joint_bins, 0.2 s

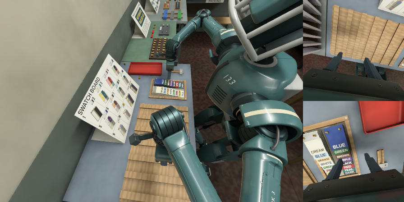R joints 102 75 -111 131 -95 81 -124, 331 -293 873, 1 -1 -100, 0 -100 1, 66. L joints 94 72 -69 126 -73 109 57, 329 290 1031, -1 0 -100, -1 -100 0, 66. Torso joints 344. Base. Camera 331 442 1515, 12 -60 -79, -99 -12 -5

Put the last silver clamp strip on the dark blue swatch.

127 167 128 139 120 134 102 153 128 128 128 128 128 128 128 153 128 128 128 128
